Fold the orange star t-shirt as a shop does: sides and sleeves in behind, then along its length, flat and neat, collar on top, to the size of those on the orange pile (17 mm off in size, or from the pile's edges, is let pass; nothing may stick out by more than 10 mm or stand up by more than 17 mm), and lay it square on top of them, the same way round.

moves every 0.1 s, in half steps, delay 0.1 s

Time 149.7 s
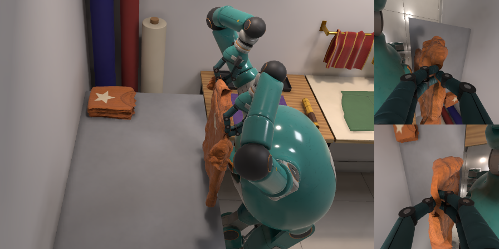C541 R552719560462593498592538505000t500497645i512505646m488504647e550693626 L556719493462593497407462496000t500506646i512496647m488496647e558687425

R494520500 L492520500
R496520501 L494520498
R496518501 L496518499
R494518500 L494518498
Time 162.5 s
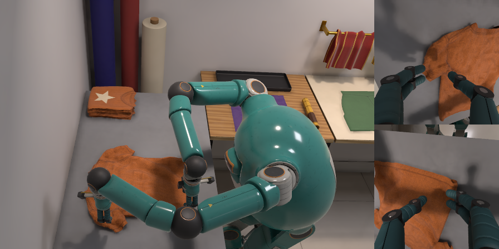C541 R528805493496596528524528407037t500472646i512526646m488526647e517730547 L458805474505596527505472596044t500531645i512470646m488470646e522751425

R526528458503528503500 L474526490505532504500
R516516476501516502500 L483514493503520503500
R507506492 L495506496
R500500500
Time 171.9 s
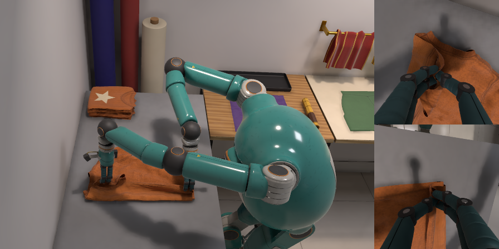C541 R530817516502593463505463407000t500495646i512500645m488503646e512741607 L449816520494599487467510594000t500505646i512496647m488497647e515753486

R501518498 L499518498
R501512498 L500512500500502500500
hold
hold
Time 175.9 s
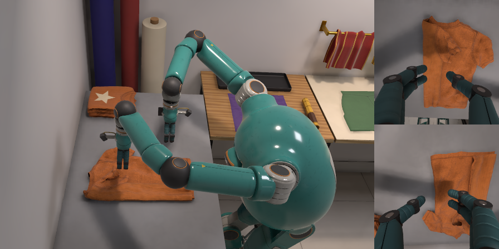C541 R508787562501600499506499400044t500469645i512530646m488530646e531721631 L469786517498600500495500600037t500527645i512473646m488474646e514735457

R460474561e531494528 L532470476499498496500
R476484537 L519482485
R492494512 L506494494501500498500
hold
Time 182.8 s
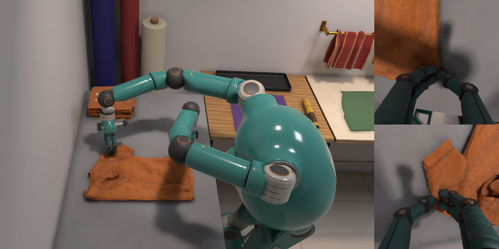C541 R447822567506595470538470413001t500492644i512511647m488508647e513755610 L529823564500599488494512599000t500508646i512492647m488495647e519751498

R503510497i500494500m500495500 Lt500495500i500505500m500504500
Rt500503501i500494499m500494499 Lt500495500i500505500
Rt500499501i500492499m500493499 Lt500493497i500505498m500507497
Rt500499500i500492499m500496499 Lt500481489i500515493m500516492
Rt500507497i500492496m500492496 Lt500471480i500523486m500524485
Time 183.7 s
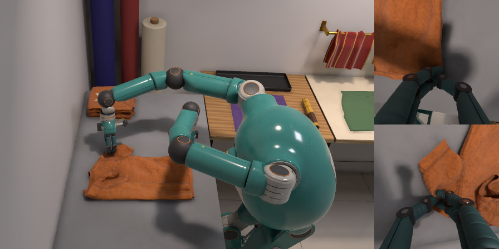C541 R447822566507595470538470413000t500494645i512506647m488505647e513755610 L529823564500599488494512599000t500493641i512505643m488507643e519751498

Ri500474485
R500510500 Lt500482487
Lt500514506i500490504m500488504
hold
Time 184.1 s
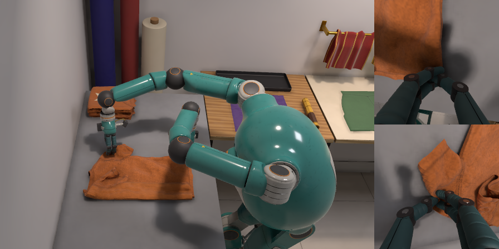C541 R448822566507595470538469413000t500495645i512506647m488505647e512755610 L529823564500599488494512599000t500490639i512506642m488508642e519751498

hold
Lt500482488i500518489m500518489
hold
hold
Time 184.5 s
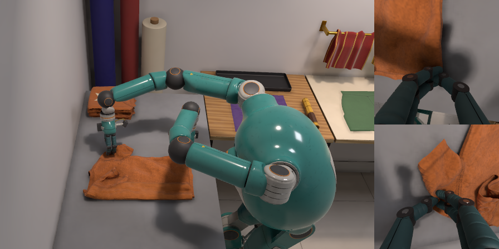C541 R448822566507595470538469413000t500495645i512506647m488505647e512755610 L529823564500599488494512599000t500492639i512504643m488506642e519751498

hold
Lt500515507i500490505m500488505
Lt500515506
Lm500489504
Lt500492495i500509495m500509495
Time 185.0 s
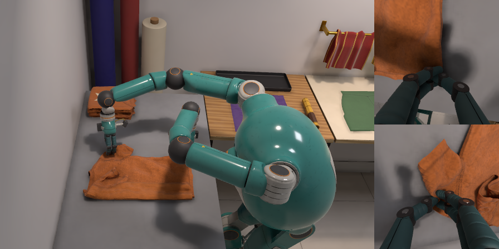C541 R448822566507595470538469413000t500495645i512506647m488505647e512755610 L529823564500599488494512599000t500493640i512503644m488505644e519751498

Lt500482488i500517489m500517490
Lt500482487i500517489m500517490
Lt500483487
Lt500484488
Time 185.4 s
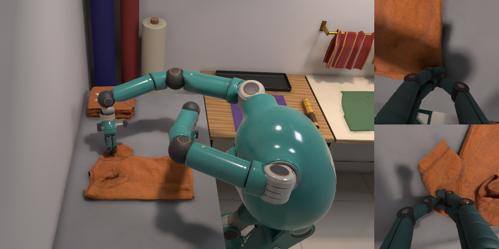C541 R448822566507595470538469413000t500495645i512506647m488505647e512755610 L529823564500599488494512599000t500491639i512506642m488509642e519751498

Lt500515507i500489505m500487505
hold
hold
R500508500 L496492499t500499499i500504498m500502498
R500506500 L496486499498500499500t500508502i500494501m500492501
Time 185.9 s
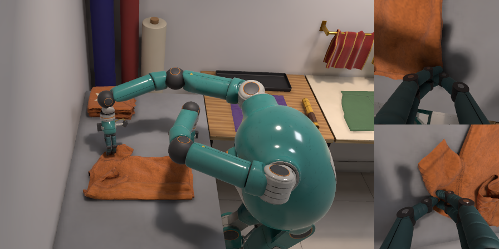C541 R448822566507595470538469413000t500495645i512506647m488505647e512755610 L529823564500599488494512599000t500493640i512503644m488505644e519751498

R500504500 L496482499t500526506i500477503m500482503
R500502500e500492500 L499484498498500499500t500535507i500471503m500468504
L499490498t500534507i500473504
Lt500530507i500476505m500472506
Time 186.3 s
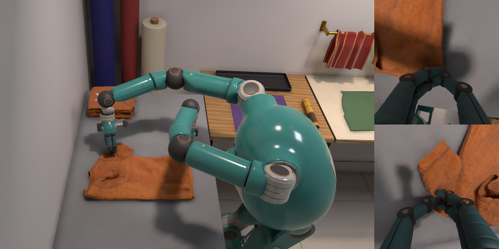C541 R448822566507595470538469413000t500495645i512506647m488505647e512755610 L529820563500599486494514599000t500499639i512499642m488501641e519749497

Lt500513501i500487501m500486501
Lt500504499
Lt500502499m500497500
hold
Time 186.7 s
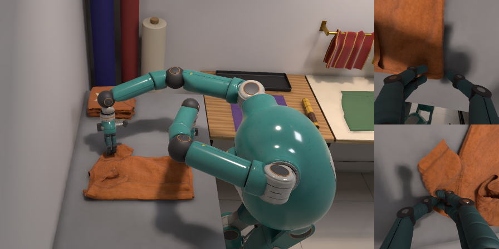C541 R448822566507595470538470413000t500495645i512506647m488505647e512754610 L529819563501599486494514599039t500529646i512473647m488473646e519749497

hold
Lt500499500i500501500
Lt500499500
hold
Lm500501500
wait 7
L500504500
L498508499
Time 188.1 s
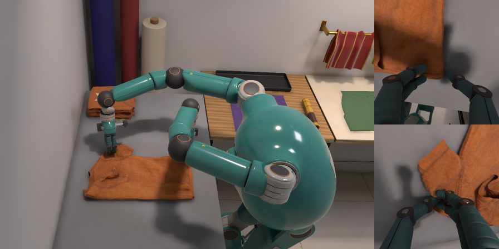C541 R448822566507595470538470413000t500495645i512506647m488505647e512754610 L529820563501599486494514599039t500529645i512472646m488472647e519749497

L498510499
L500510500
L500512500
L501512498
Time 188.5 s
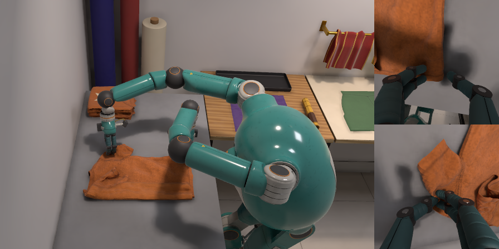C541 R448822566507595470538470413000t500495645i512506647m488505647e512754610 L529822563500599486494514599039t500529645i512472646m488472647e519750497

L499510498
L499510498
hold
hold
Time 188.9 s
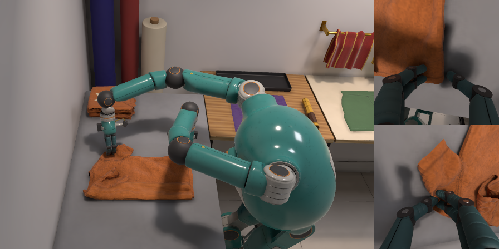C541 R448822566507595470538470413000t500495645i512506647m488505647e512754610 L528823563501599487494513599039t500528645i512473646m488472647e519751497

L500506500502500501500t500497500i500504500m500504500
L500506500506500500500t500496500i500505500m500505500
L501506498508500500500i500505500m500505500
L499506498506500500500t500496500i500505500m500505500
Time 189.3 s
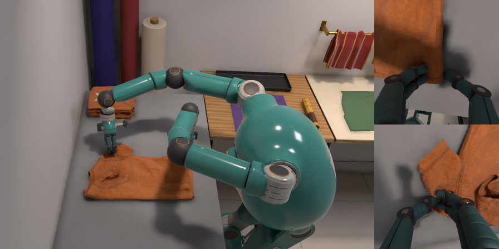C541 R448822566507595470538469413000t500495645i512506647m488505647e512754610 L528824563500600491494509599033t500526645i512476646m488476647e518751496

Li500505500m500505500
L499504498500500500500t500496500i500505500m500505500
Lt500496500i500505500m500505500
L501506498i500505500m500505500
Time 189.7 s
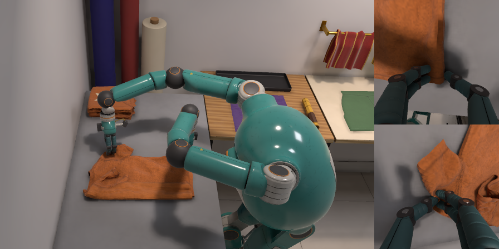C541 R448822566507595470538469413000t500495645i512506647m488505647e512754610 L528824563500600493494507600024t500523645i512481647m488481647e518752494

Lt500496500i500505500m500505500
Li500505500m500505500
Lt500496501i500505500m500505500
Lt500496501i500505500m500505500
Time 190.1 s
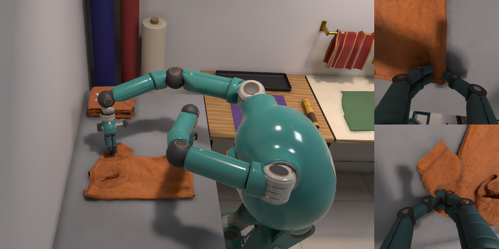C541 R448822566507595470538470413000t500495645i512506647m488505647e512754610 L528824563500600493494507600016t500520645i512487647m488486647e518752494

Lt500495500i500505500m500505500
Lt500494500i500506500m500506500
Lt500494500i500506500m500506500
Lt500495500i500506500m500506500
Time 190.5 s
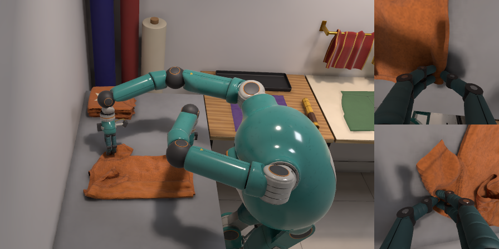C541 R448822566507595470538470413000t500495645i512506647m488505647e512754610 L528824563500600493494507600006t500515646i512492647m488491647e518751494

Lt500494499i500507499m500506499
Lt500494499m500501499
Lt500494500i500502499
L499508502
Lt500489494i500511495m500510496
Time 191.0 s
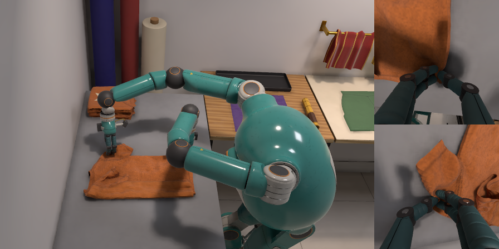C541 R448822566507595470538470413000t500495645i512506647m488505647e512754610 L528824563500600493494507600000t500510646i512495647m488494647e518751494

Lt500478486i500521489m500520490
Lt500470479i500528484m500527485
hold
Lt500472481
Li500525486
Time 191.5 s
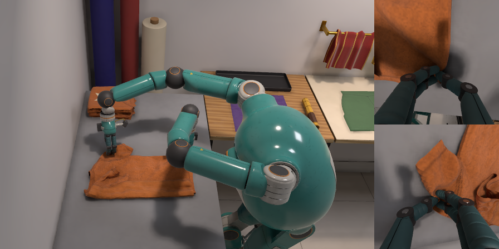C541 R448822566507595470538470413000t500495645i512506647m488505647e512754610 L528824563500600493494507600000t500506644i512498646m488495646e518752494

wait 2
Lm500525486
hold
R500494500502502501500 L500500500502500501500
R501480498504506501500 L501490498504502499500
R500468494506508502500 L499484496506502500500
R500464487506510502500 L500482494506500500500
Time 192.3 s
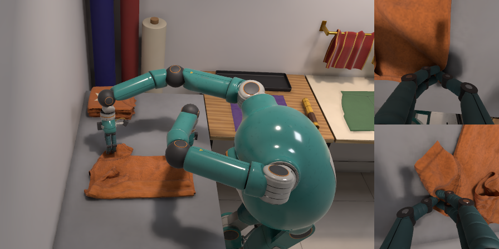C541 R448819566506596472536471411000t500495645i512506647m488505647e513753610 L528823563500600495495505600000t500506644i512498646m488495646e517751493

R501468482508512502500 L502484492508500500500
R501470477510512503500 L501484490508500500500
R499470475510512503500 L502486488508500500500
R501472471510514501500 L502488488510500501500
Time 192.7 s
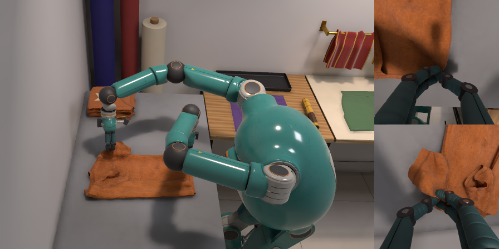C541 R448812562501597477528478407000t500495645i512506647m488505647e512747610 L528819561500600501495499600000t500506644i512499646m488495646e515749488

R502476467510516501500 L502488486511500499500
R503480463510516503500 L501490484511500499500
R502482461511516504500e495474469 L501492484510500501500
R502486461511516504500 L501494484510500501500
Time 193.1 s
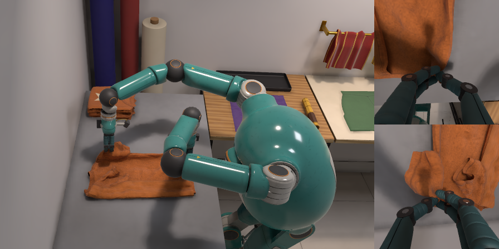C541 R448807555498599485517486402000t500495645i512506647m488505647e511743605 L529817558499600509495491599000t500506644i512499646m488495646e514749480

R502490461511516504500 L501494482513500500500
R503496461511518504500 L501498482513500500500
R502500461511518504500 L501500484510500501500
R501504463511516504500 L503500484510500501500
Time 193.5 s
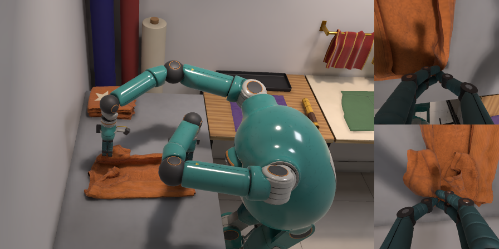C541 R448805546494600495504495400000t500495645i512506647m488505647e510739597 L529816554499598518495482598000t500506644i512499646m488495646e512749472

R502508465512516502500 L501502484511500499500
R502510467511516504500 L501504484511500499500
R501516469510514503500 L502506486510500501500
R502520473510514503500 L504508489510500501500
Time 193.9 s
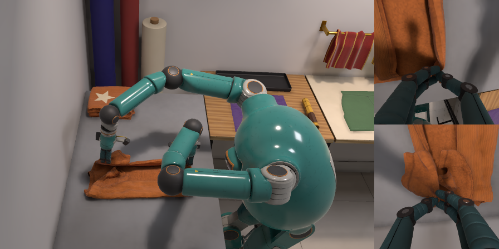C541 R449807539491600504492504400000t500495644i512506647m488505647e508739587 L529816551499597525495474597000t500506644i512499646m488495646e512751464

R503524478510512503500 L501510490508500500500
R501526482508512502500e500508465 L500512492506500500500
R500530487506510502500 L502514494506500500500
R501530490506508502500 L499514496506500500500
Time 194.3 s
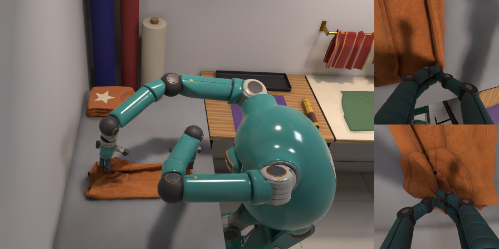C541 R449812534490599512482510402000t500495644i512506647m488505647e508741579 L529818549498595531495469595000t500506644i512499646m488495646e512754459

R502526494504506501500 L501512498504500499500
hold
hold
hold
hold
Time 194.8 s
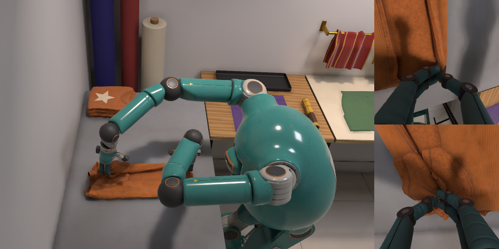C541 R449816534490599514479512403000t500495644i512506647m488505647e508744575 L529820549498594534495466594000t500506644i512499646m488495646e513757456

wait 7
R501498498502500499500 L501498498
R499494496505498497500 L499496496
R501492490507494498500 L500496492
R502494486509492499500 L502496488
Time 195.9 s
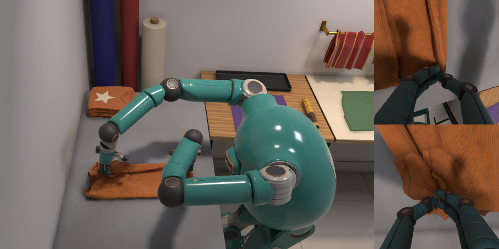C541 R449815533491598516480514403000t500495644i512506647m488505647e508744573 L529820548498594534495466594000t500506644i512499646m488495646e513756456

R501496484509494499500 L502498486
R499498483509494499500 L502500486
R500502485509492499500 L502502488e500494485
R502504486507492498500 L502504488
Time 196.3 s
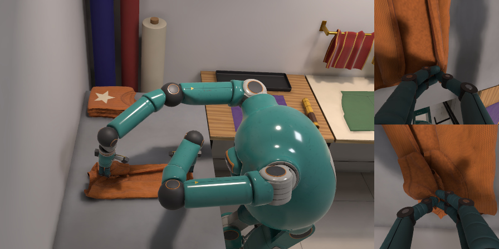C541 R449814530492597522485520403000t500495644i512505647m488505647e509745566 L530819546498594534495466594000t500506644i512499646m488495646e513756453

R501506490507494498500 L500504492
R500508492506496500500 L500504494
hold
hold
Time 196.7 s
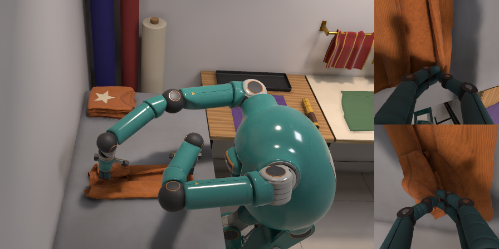C541 R449815528491596526490525404000t500495644i512505647m488505647e510748560 L530820544498594534495466594000t500506644i512499646m488495646e513756451

R499500502
hold
hold
R499500496 L501500498
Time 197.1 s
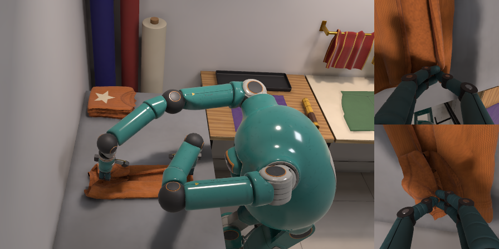C541 R449816528491596526490526404000t500495644i512505647m488505647e510748560 L530820543498594534495466594000t500506644i512499646m488495646e513756451

R500500492
R501500490 L501500496
R501500490 L500500494
R500500492 L500500494
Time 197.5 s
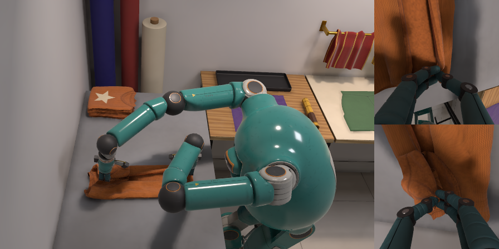C541 R449815526491596526490525404000t500495644i512505647m488505647e511748558 L530820543498594534495466594000t500506644i512499646m488495646e513756450

R500498492 L501500496
hold
hold
L500500500
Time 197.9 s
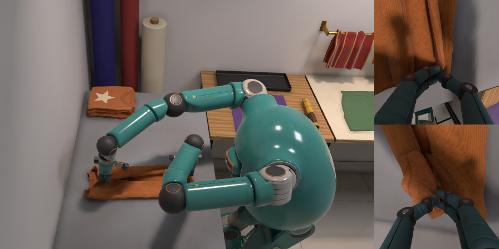C541 R449815525491596526490525404000t500495644i512505647m488505647e511749556 L530820542498594534495466594000t500506644i512499646m488495646e514756450

hold
Rt500528481i500475485 Lt500473482i500523486
R501498498496498499500t500518489i500485491m500484491 L499498496496500501500t500483489i500512492m500514492
R502498494495496496500t500495498i500505498m500505498 L500498494492500500500t500504498i500491498m500494498
R500496494493496496500t500479501i500519499m500520499 L502498494490500499500t500519501i500478500m500480500
R500498492493498496500t500476502i500522500m500523500 L500498494490500499500t500523502i500475501m500478501
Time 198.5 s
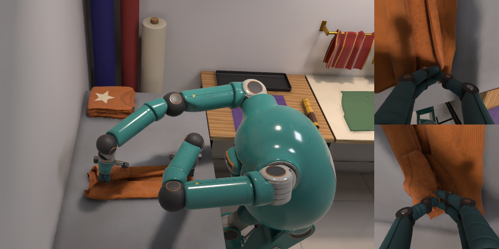C541 R450815524492597524492523403000t500493643i512508646m488507646e511748557 L530820541498595530495470595000t500508643i512494645m488493645e513755450

R500496494492498498500t500481502m500519501 L500498494487500500500i500481501
R502498494494496498500t500493500i500508500m500508500 L500498492487500500500t500507501i500491501m500493501
R501496496494496498500i500502500m500502500 L500498494490500499500i500498500m500498500
R502496492493496496500 L500498494490500499500
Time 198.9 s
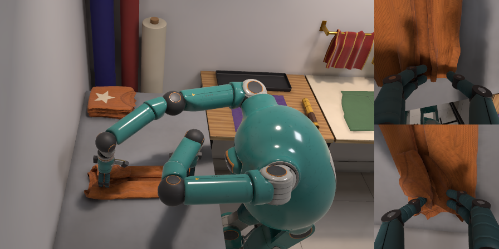C541 R450814522494598519495518402038t500472645i512527646m488527647e511748558 L530819539499598522495478597038t500528645i512473646m488474647e513752454

R500496492493496496500m500499500 L500498492490500499500
R502498492492496498500 L500498492490500499500
R502496492494496498500 L501498490492500500500
R502494492496496499500 L500498487494500500500
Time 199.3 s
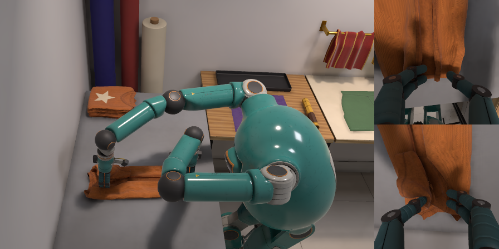C541 R450813520495599513499513401037t500472645i512527646m488526646e510748560 L530819537499599514495486599037t500528646i512473646m488473647e512750456

R502494492496496499500 L500498485494500500500
R502494492496496501500 L502498486
R502494492498496501500 L502498486496500499500
R503494490498496499500 L500498485494500498500
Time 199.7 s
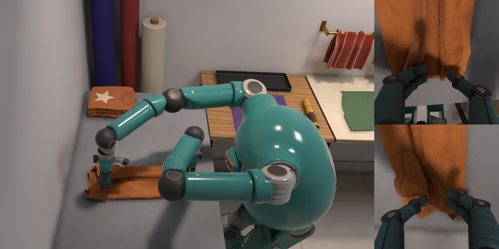C541 R451812519495599510502510401037t500472645i512527646m488526646e510747561 L531818534499599511495489599037t500528646i512473646m488473647e512749456

R503494490496494499500 L500496485494500500500
R502492492496494501500 L500494485496500501500
R503480503495498503500e494476525 L498482485496500501500
R505466512493500502500e493464542 L495468484494500500500
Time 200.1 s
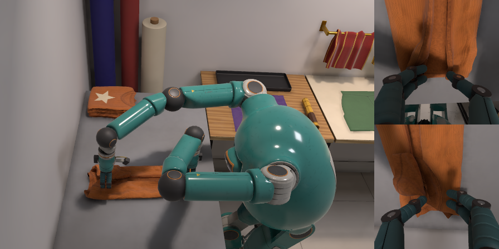C541 R451810517495600507506508400037t500472645i512527646m488526646e510746562 L531817531500600507495493600037t500528646i512473646m488473647e513747455

R505458516493500502500 L494462486494500500500
R504460516493500502500 L494462486494500500500
R504460516493500504500 L493460483494500498500
R505460518493500504500 L491460481494500498500e506468487
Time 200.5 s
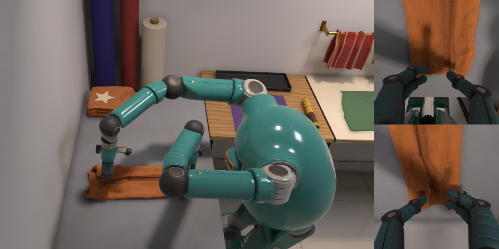C541 R452802520492600502505503400037t500472645i512527646m488526646e509739571 L529809527499600502495498600037t500528646i512473646m488473647e513742453

R504464535 L479456475e510464474
R504474549 L464452468498500501500
R504478556 L457450464
R505478558 L457450464
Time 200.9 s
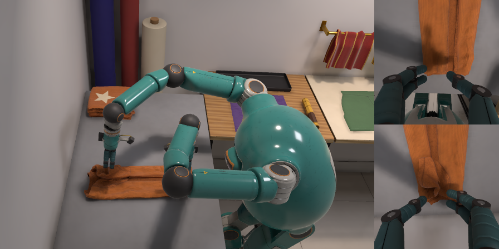C541 R454795529491600500505500400037t500472645i512527646m488526646e509733582 L523799521499600500495500600037t500528646i512473646m488473647e515735448

R505476558 L457450464
R503476557e510482549 L457450464
R504478556e513478546 L457450464
R505480552 L461452465
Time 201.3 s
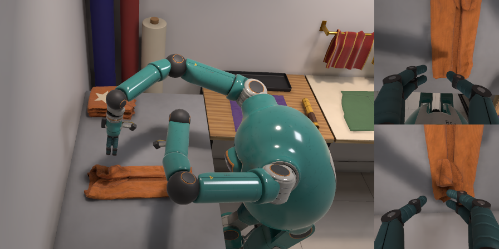C541 R455790541491600500505500400037t500472645i512527646m488526646e511729594 L514788513500600501495499600037t500528646i512473646m488473647e519730439

R503486532 L475470478
R501496511
hold
hold
hold
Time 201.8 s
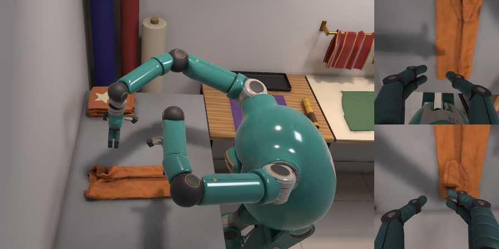C541 R455787547491600500505500400037t500472645i512527646m488526646e513727600 L510782509500600500495500600037t500528646i512473646m488473647e521728435

hold
hold
L501500502
hold
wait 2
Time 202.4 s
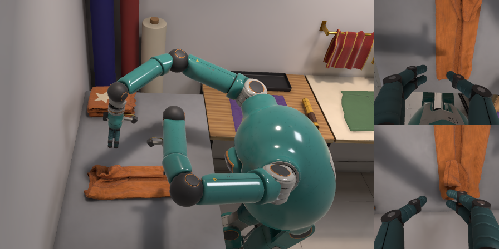C541 R455788547491600500505500400037t500472645i512527646m488526646e513727600 L510782510500600500495500600037t500528646i512473646m488473647e521728435

R501516498490500497500
R503534497479498494500
R503542497475498492500 L500502500
R502540494475500494500
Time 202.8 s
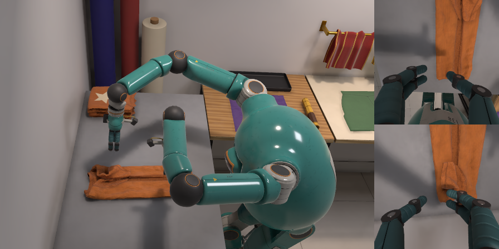C541 R456792546494599490506490401037t500472645i512527646m488526646e513730603 L510782510500600500495500600037t500528646i512473646m488473647e521728435

R502540492475500494500
R504540495475500492500
R504540495475498492500
R501538496477498493500
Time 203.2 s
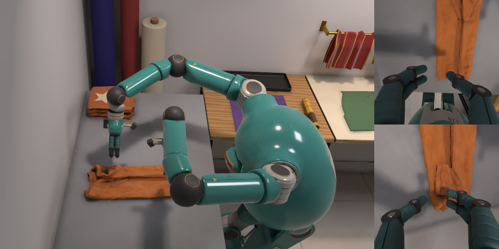C541 R456801544499596471505472404037t500472645i512527646m488526646e513739609 L510783510500600500495500600037t500528646i512473646m488473647e521728435

R501522498485500495500
R500506500
hold
hold
